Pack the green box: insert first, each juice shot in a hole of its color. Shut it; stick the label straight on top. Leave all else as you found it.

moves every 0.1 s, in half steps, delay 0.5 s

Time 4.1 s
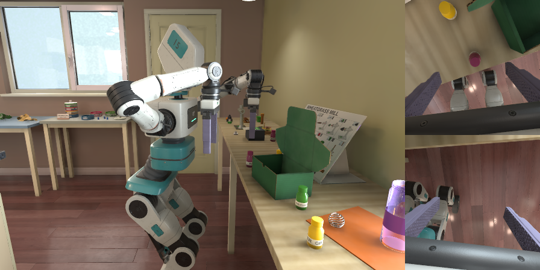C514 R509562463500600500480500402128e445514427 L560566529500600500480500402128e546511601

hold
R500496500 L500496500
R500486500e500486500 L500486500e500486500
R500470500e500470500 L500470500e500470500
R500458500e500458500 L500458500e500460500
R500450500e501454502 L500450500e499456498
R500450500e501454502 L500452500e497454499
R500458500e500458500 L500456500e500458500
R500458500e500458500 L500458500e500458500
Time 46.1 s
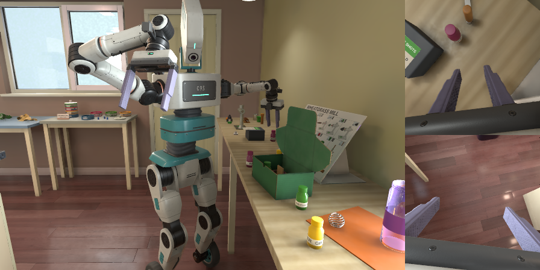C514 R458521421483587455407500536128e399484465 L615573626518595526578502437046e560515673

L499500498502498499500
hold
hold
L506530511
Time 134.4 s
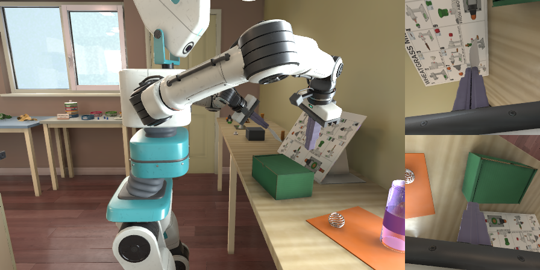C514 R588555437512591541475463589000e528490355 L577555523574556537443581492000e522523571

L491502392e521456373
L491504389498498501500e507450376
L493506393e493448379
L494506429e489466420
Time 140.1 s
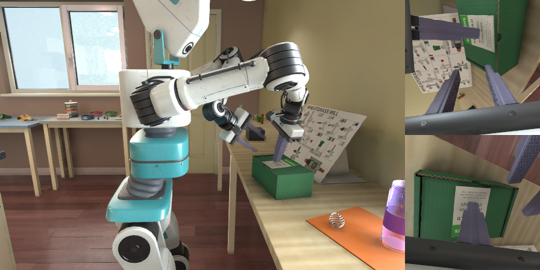C514 R571578471493594533479466591000e543494383 L559564482571555544444582487050e532482510

hold
hold
R501468497 L508472516500500500540e480460513
R504432491500500500540 L513442529500500500540e468434537
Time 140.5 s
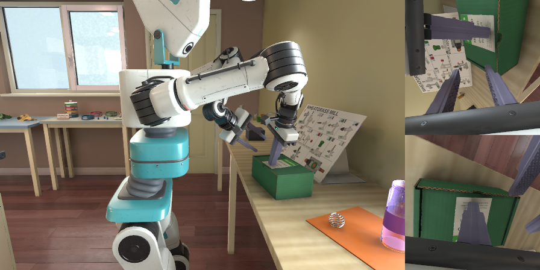C514 R568581470493594534479466591000e543495383 L559564482571555544444582487050e532482509

R517422473502500495540 L514428535500500500540e470440554
R529440453503500492540 L514432535500500500540e474454561
R542456435505500488540 L517432536500500500540
R547464426507498487540 L515436533500500500538
R548464423505498488540 L508460520
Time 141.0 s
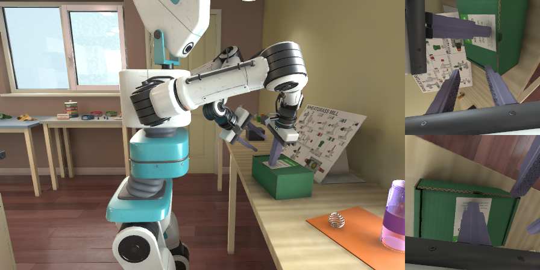C514 R569577470492594534479466591000e542492381 L560560484571555544444582487050e529475513

R548464423504500486540
R549466422504500486540
R545470427505500488524
R527480456 L500500500
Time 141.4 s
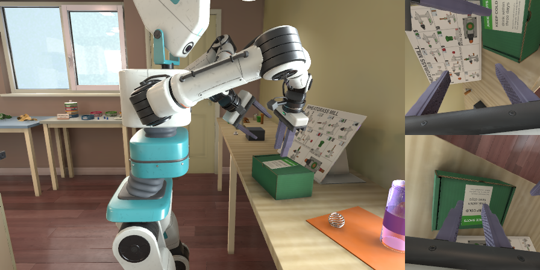C514 R574565460498593536477465591044e538489373 L563547491571556543444582487090e524467524

R509494486501500497500
hold
hold
hold
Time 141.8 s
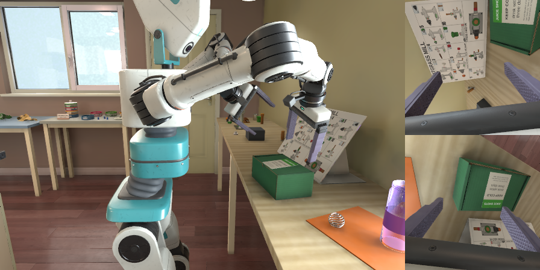C514 R586556441508591540472463589128e530491357 L564541494571555543444582487128e522465528

hold
hold
hold
hold
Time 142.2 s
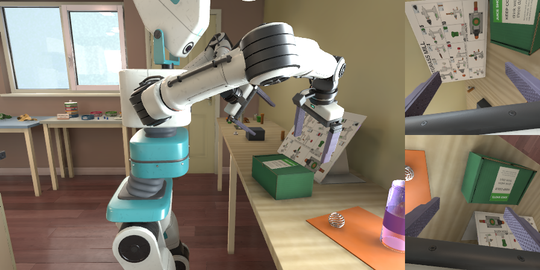C514 R588555438510591541471463588128e529491356 L564541494571555544444582487128e522465528

hold
hold
hold
hold
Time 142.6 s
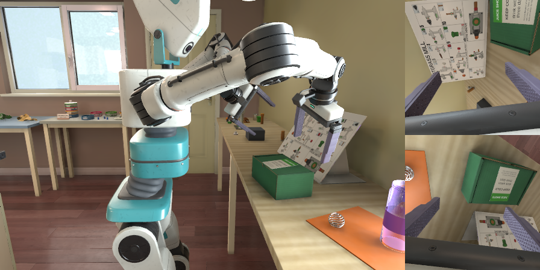C514 R588555438510591541471463588128e529491356 L564541494571555544444582487128e522465528

hold
hold
hold
hold
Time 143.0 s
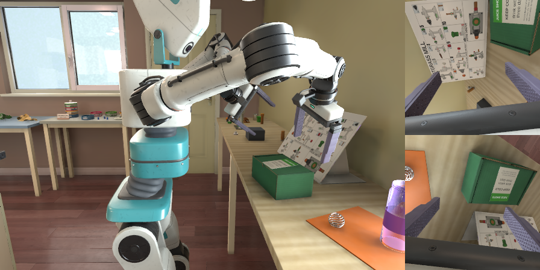C514 R588555438510591541471463588128e529491356 L564541494571555544444582487128e522465528

done
